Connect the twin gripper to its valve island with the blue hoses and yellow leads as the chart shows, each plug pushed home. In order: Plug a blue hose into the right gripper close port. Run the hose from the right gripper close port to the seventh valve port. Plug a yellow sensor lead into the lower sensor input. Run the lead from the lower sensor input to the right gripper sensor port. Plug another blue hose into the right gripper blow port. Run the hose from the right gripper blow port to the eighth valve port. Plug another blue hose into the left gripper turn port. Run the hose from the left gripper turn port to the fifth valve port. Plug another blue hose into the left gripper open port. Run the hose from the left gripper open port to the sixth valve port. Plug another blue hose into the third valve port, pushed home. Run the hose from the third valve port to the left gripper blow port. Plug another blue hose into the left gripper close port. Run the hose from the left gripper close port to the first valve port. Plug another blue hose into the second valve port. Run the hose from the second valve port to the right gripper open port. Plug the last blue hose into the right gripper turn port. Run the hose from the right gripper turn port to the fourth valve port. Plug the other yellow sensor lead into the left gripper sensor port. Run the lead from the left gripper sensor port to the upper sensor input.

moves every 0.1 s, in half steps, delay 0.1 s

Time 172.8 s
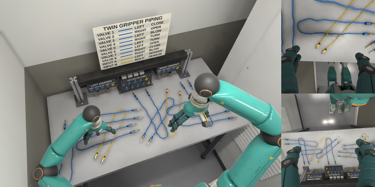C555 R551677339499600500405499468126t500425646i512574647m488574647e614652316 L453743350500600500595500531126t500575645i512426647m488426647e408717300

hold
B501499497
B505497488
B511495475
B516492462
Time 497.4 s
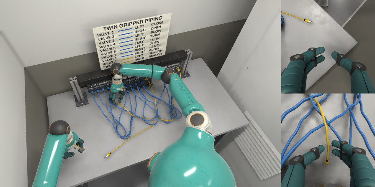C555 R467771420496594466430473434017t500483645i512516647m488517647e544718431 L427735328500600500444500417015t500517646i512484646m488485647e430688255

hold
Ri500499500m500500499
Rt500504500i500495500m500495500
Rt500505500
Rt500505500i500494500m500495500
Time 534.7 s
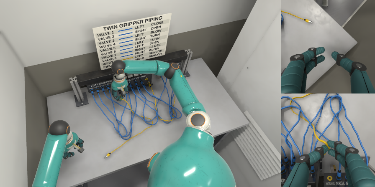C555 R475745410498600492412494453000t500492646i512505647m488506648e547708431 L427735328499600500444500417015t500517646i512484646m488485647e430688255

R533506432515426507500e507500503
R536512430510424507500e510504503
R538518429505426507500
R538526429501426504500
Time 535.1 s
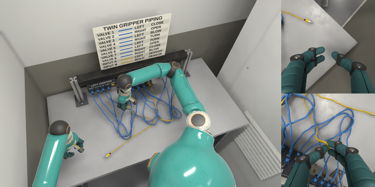C555 R482746395493600505451501413000t500493646i512505647m488506648e548707432 L427735328500600500444500417015t500517646i512484646m488485647e430688255

R538532429498426501500
R538536429497428500500
R537538427497430500500
R537542427497432500500
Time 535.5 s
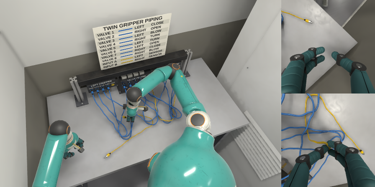C555 R490753380489599500504501400000t500493646i512505647m488506648e548711432 L427735328500600500444500417015t500517646i512484646m488485647e430688255

R533544430498436497500
R530546435499442496500
R525546438502446496500
R518542443505454494500e445524475
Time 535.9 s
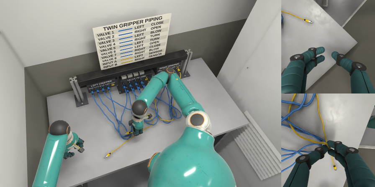C555 R499764362493600495554500416000t500493646i512505647m488506648e539720428 L427735328500600500444500417015t500517646i512484646m488485647e430688255

R512538452506464491500e445520471
R507538465506474491500e456522472
R508540477505482494500
R513542491505488497500
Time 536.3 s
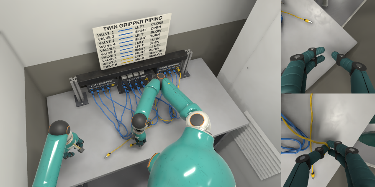C555 R501771354499600498573500431000t500493646i512505647m488506648e530723424 L427735328500600500444500417015t500517646i512484646m488485647e430688255

R518540504502492499500
R517534510
R514526512
R507512507
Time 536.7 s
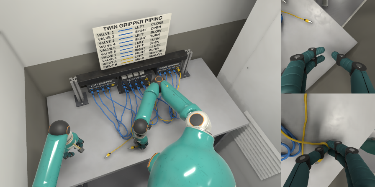C555 R504780353500600500577500436000t500493646i512505647m488506647e531729423 L427735328500600500444500417015t500517646i512484646m488485647e430688255

hold
hold
hold
hold
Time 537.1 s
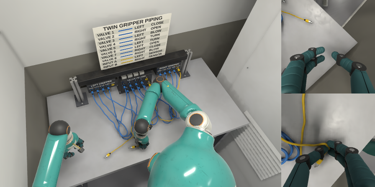C555 R505781354500600500577500436000t500493646i512505647m488506647e533730424 L427735328500600500444500417015t500517646i512484646m488485647e430688255

Ri500490496
Rt500507496i500495497m500495497
Rt500498498i500504499m500504499
Rt500491499i500510499m500509499
Rt500490500i500511500m500510500
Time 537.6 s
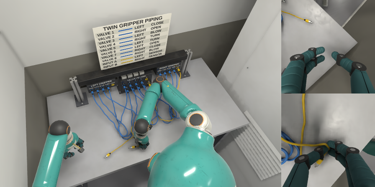C555 R505781354500600500577500436001t500490645i512508646m488509646e533730424 L427735328500600500444500417015t500517646i512484646m488485647e430688255

Ri500511500m500510500
Rt500497500i500505500m500504500
Ri500501500
Rt500498500i500501500m500501500
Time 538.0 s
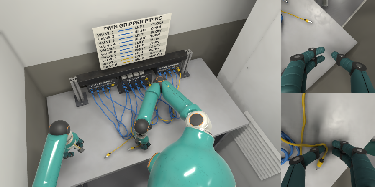C555 R505781354500600500577500436017t500483645i512517646m488517646e533730424 L427735328500600500444500417015t500517646i512484646m488485647e430688255

R500498500
R499494498t500495500i500504500m500504500
R495488496
R493482493500502500500
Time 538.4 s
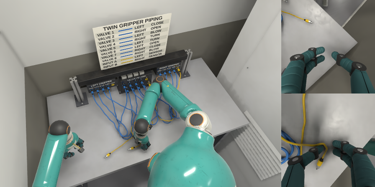C555 R505780354500600500577500436024t500479645i512520646m488520646e532729424 L427735328500600500444500417015t500517646i512484646m488485647e430688255

R490480490500510500500t500499500
R487480489500522500500
R479486488500538500500
R469494490500552500500
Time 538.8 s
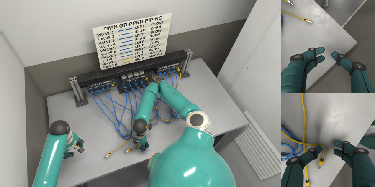C555 R502776352500600500565500424026t500478645i512521646m488521646e528727422 L427735328500600500444500417015t500517646i512484646m488485647e430688255

R467500492500556500500
R470502492501550502500
R482502496501530502500
hold
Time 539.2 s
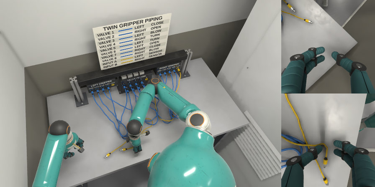C555 R496776350500600500537500407026t500478645i512521646m488521646e525728419 L427735328500600500444500417015t500517646i512484646m488485647e430688255

hold
hold
hold
hold
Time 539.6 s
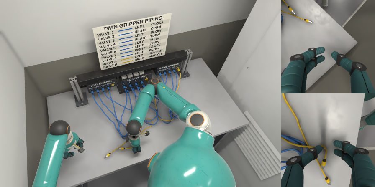C555 R496776350500600500536500407026t500478645i512521646m488521646e525728419 L427735328500600500444500417015t500517646i512484646m488485647e430688255

hold
R479500498500508500500
R458502493500516500500
R450502491500518500500
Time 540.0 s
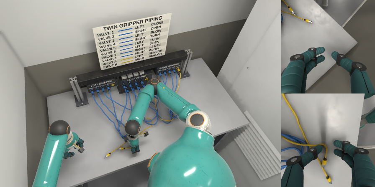C555 R491777349500600500530500405026t500478645i512521646m488521646e523728417 L427735328500600500444500417015t500517646i512484646m488485647e430688255

R450502491500518500500
R451502493500518500500
R454502494500518500500
R472500495
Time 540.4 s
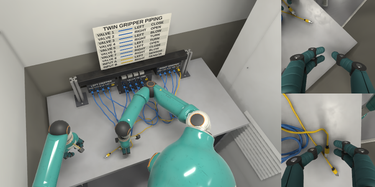C555 R482777348501600500519500402026t500478645i512521646m488521646e519728414 L427735328500600500444500417015t500517646i512484646m488485647e430688255

hold
R500500500
R500500500
Rt500504500i500497500m500497500
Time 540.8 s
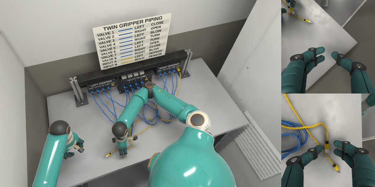C555 R480777348500600500516500401026t500478645i512521646m488521646e517728412 L427735328500600500444500417015t500517646i512484646m488485647e430688255

R506502501500504500500t500503500i500498500m500498500
R512504504500506500500i500497500m500498500
R516504506501506502500t500502500m500498500
R516506506501504502500t500506498i500495499m500496499
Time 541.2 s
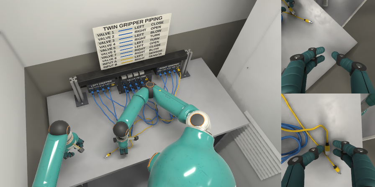C555 R481777348500600500513500401021t500481645i512518646m488519646e518728413 L427735328500600500444500417015t500517646i512484646m488485647e430688255

R510516503500504500500t500502500i500499500m500499500
R503524500t500499500
R500520500t500497501
R498512501
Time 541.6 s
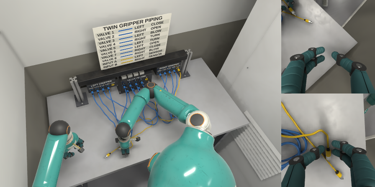C555 R483781349500600500511500401017t500483645i512516646m488517646e519730414 L427735328500600500444500417015t500517646i512484646m488485647e430688255

R492506499i500501500
R486502498
R480500497
R482500498
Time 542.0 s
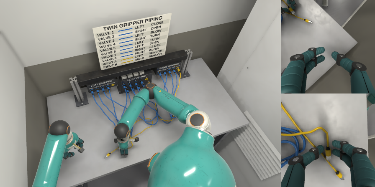C555 R481782348500600500511500401018t500482645i512517646m488517646e519731413 L427735328500600500444500417015t500517646i512484646m488485647e430688255

R489500498
hold
hold
hold
R498500504500504500500
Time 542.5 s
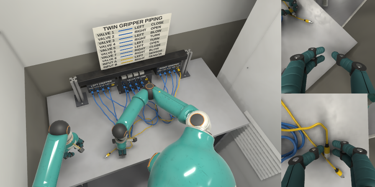C555 R479782348500600500511500401019t500481645i512517646m488517646e518731412 L427735328500600500444500417015t500517646i512484646m488485647e430688255

R496500505500508500500
R495504503
R498508501
R500508500t500500501
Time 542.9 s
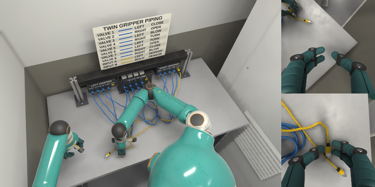C555 R478782349500600500507500400018t500482645i512517646m488517646e518731413 L427735328500600500444500417015t500517646i512484646m488485647e430688255

Rt500501500
Rt500505498i500497499m500497499
Rt500509497i500493498m500493498
Rt500512495i500491497m500491497
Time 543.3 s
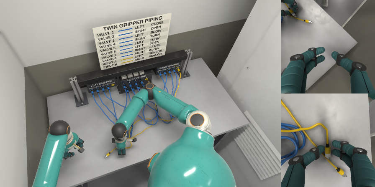C555 R478782349500600500508500400012t500486644i512515645m488515645e518731412 L427735328500600500444500417015t500517646i512484646m488485647e430688255

Rt500509497
Ri500494498m500493498
hold
Rt500507497
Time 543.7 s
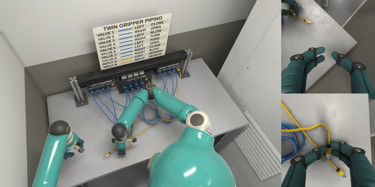C555 R478783349499600500508500400007t500488643i512512645m488514645e518731413 L427735328500600500444500417015t500517646i512484646m488485647e430688255

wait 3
Rt500509496i500493498m500491498
hold
hold
R500500503t500508497i500494498m500493498
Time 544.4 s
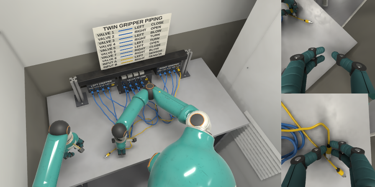C555 R478783348499600500508500400007t500488643i512511645m488513645e518731413 L427735328500600500444500417015t500517646i512484646m488485647e430688255

R500496503t500502500i500499500m500498500
R498496501t500495502i500505501m500503501
Rt500494502i500505501m500503501
R499504498t500494501i500505501m500503501
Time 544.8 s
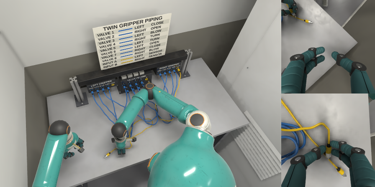C555 R478782349500600500508500400011t500486645i512514646m488515646e518731413 L427735328500600500444500417015t500517646i512484646m488485647e430688255

R500508500t500503501i500497501m500497501
Rm500496500
Rm500495500
Rt500505500i500495500m500495500
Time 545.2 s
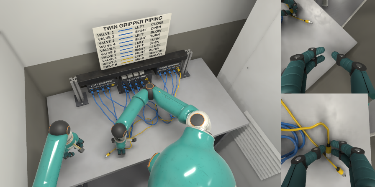C555 R478782349499600500508500400010t500486646i512513647m488514647e518731412 L427735328500600500444500417015t500517646i512484646m488485647e430688255

Rt500500499i500495500m500500499
Rt500502499i500499499m500498499
Rt500508497i500495498m500494498
Rt500513495i500492496m500490497
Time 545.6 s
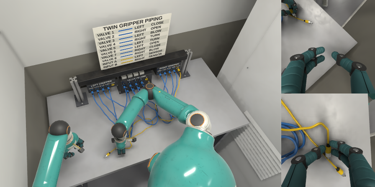C555 R478782349500600500508500400008t500487646i512511647m488513646e518731412 L427735328500600500444500417015t500517646i512484646m488485647e430688255

Rt500515494i500489496m500488496
Ri500490496m500489496
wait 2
R500504500t500515493i500489495m500488495
Rt500516493
hold
R502502499
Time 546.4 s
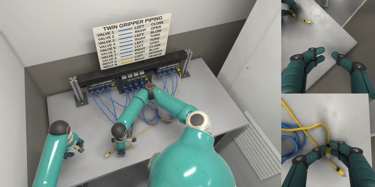C555 R478782349500600500508500400006t500488645i512510646m488512646e518731412 L427735328500600500444500417015t500517646i512484646m488485647e430688255

hold
hold
hold
R500500500
R500496500
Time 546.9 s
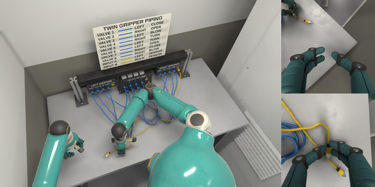C555 R478782349500600500508500400006t500488645i512510646m488512646e518731412 L427735328500600500444500417015t500517646i512484646m488485647e430688255

R500490500
R501482502
R499466506498502504500
R496452515500506510500
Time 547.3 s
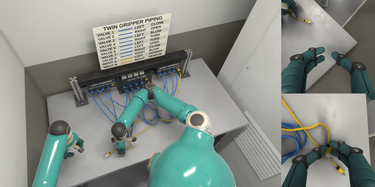C555 R478779349500600500507500400006t500488645i512510646m488513646e518729413 L427735328500600500444500417015t500517646i512484646m488485647e430688255

R495448541499516520500
R493450566500528527500
R491454580502534530500
R489458584505538528500
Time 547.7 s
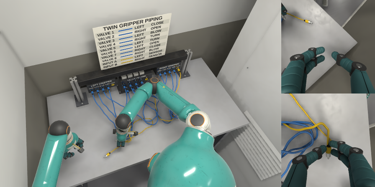C555 R477769357486599500496500400006t500488645i512510646m488513646e525724420 L427735328500600500444500417015t500517646i512484646m488485647e430688255

R487462585506542525500
R486462584507546524500
R486462584510548525500
R486460584513550525500
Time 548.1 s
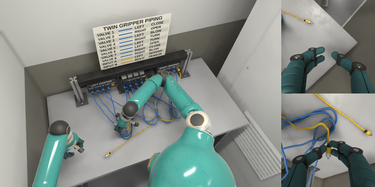C555 R473759378467593514461500408006t500488645i512510646m488512646e539718429 L427735328500600500444500417015t500517646i512484646m488485647e430688255

R486460584515550521500
R483460583516550518500
R483464586510548510500e506464501
R483468586505546504500e510450503
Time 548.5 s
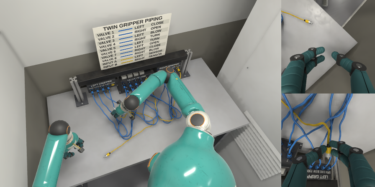C555 R470751395462586534433500426006t500488645i512510646m488512646e542715430 L427735328500600500444500417015t500517646i512484646m488485647e430688255

R482472589503542500500
R483480590500538500500
R485490589500534500500
R485494586501528502500
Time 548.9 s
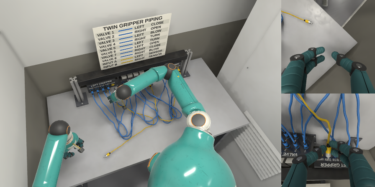C555 R466745417475585546412500453006t500488645i512510646m488512646e543708430 L427735328500600500444500417015t500517646i512484646m488485647e430688255

R487508568500516500500
R489518547499506498500
R495518523485500493500
R497514507469498488500
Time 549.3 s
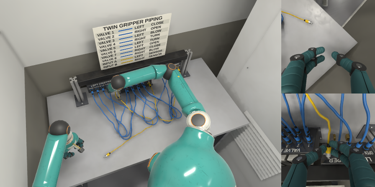C555 R464748430482586547407500463006t500488645i512510646m488512646e544709430 L427735328500600500444500417015t500517646i512484646m488485647e430688255

R499514498460500485500
R499516498454500484500
R500514500452500480500
R500512500453500482500
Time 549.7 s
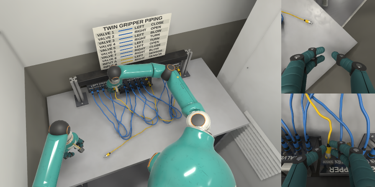C555 R464751430491597522407500463006t500489645i512510646m488512646e542711430 L427735328500600500444500417015t500517646i512484646m488485647e430688255

R499508498470500489500
hold
hold
hold
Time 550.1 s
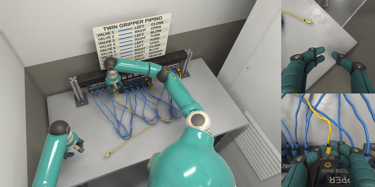C555 R464753429500600499407499463006t500489645i512510646m488512646e537712428 L427735328500600500444500417015t500517646i512484646m488485647e430688255

R500500507497498510500
R500502514492498520500
R501502519491500526500
R502502516491500526500
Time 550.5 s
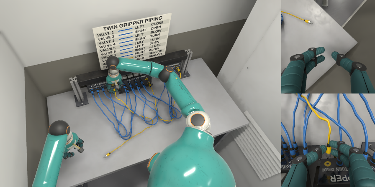C555 R464753430493600497408492462006t500489645i512510646m488512646e541713430 L427735328500600500444500417015t500517646i512484646m488485647e430688255

R501500512
R499500508499498506500
hold
R498500501500500500500
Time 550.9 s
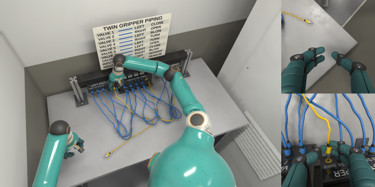C555 R464753433481598493410479462006t500489645i512510646m488512646e548715432 L427735328500600500444500417015t500517646i512484646m488485647e430688255

hold
R500500500
hold
R501500502
R502500503
R499500506
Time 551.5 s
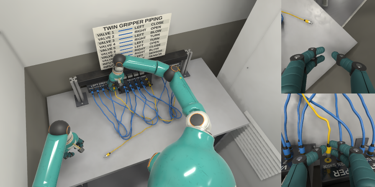C555 R464753433481598493410479462006t500489645i512510646m488512646e548715432 L427735328500600500444500417015t500517646i512484646m488485647e430688255

R497500507
R497500507
R497500507
hold
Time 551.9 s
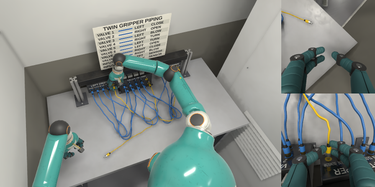C555 R463753435481598493410479462006t500489645i512510646m488512646e547715432 L427735328500600500444500417015t500517646i512484646m488485647e430688255

hold
R499500506t500517492i500487495m500486495
R497500510t500518491
R497500510i500486494m500485494
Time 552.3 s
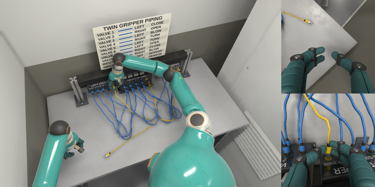C555 R463753435481598493410479462006t500489645i512510646m488512647e547715432 L427735328500600500444500417015t500517646i512484646m488485647e430688255

R498500511
hold
hold
hold
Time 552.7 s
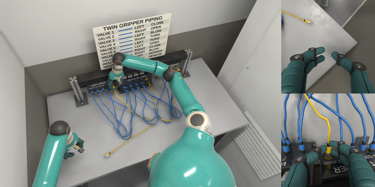C555 R463753436481598493410480462005t500489645i512510646m488512647e546715432 L427735328500600500444500417015t500517646i512484646m488485647e430688255

R498500511t500519490m500484493
R496502515i500485493
R496502515t500520490
R494502516
hold
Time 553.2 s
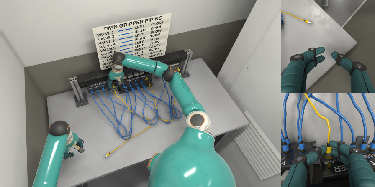C555 R463753437481598493410480462005t500489645i512510646m488512647e546715431 L427735328500600500444500417015t500517646i512484646m488485647e430688255

hold
R499500506t500519490e504492502
R501500502t500514493i500489495m500488495
R500500500t500503498i500498498m500497498
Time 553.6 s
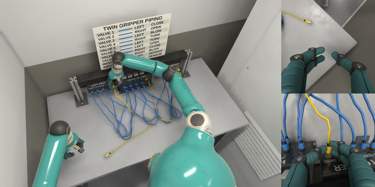C555 R463753437481598493410480462005t500489645i512510646m488512647e546714431 L427735328500600500444500417015t500517646i512484646m488485647e430688255

Rt500495500i500504500m500502500
R500498500t500494501i500505501m500503500
R502494496t500495501i500505501
R508484480
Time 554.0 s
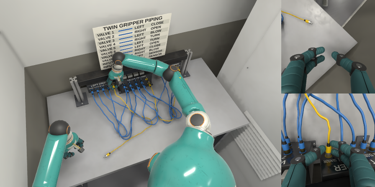C555 R463753437481598493410480462013t500484645i512514647m488515647e547714432 L427735328500600500444500417015t500517646i512484646m488485647e430688255

R512474462500498497500t500499500i500501500
R504464443501482494500
R492460430501464494500t500501500
R487482406502450496500
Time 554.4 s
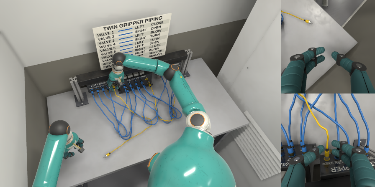C555 R464747429483598493412481457016t500483646i512516647m488516647e546712432 L427735328500600500444500417015t500517646i512484646m488485647e430688255

R489506388504440495500
R495518379504432495500
R496518377504430495500e451506476
R496520377504428495500e448502471
